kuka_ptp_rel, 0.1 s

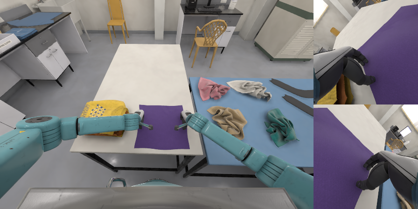R joints 25 29 -51 95 4 -63 55, 465 -162 814, 0 0 -100, 100 -2 0, 51, tips 15 14 124, 21 79 125, 4 79 125. L joints 55 26 -94 90 14 -63 87, 470 95 815, 0 0 -100, -100 1 0, 50, tips 15 -14 124, 21 -79 125, 4 -80 125. Torso joints 397. Base. Head 0 52. Camera 114 0 1447, 62 0 -79, 0 -100 0

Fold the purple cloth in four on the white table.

R: PTP_REL {A1 0.02, A2 0.04, A3 0.04, A4 0.25, A5 0.04, A6 -0.23, A7 -0.02}
R: GRIP(49.9)
L: GRIP(50.5)
L: SET_middle({middle_x 1.0, middle_y 0.2, middle_z 0.9})
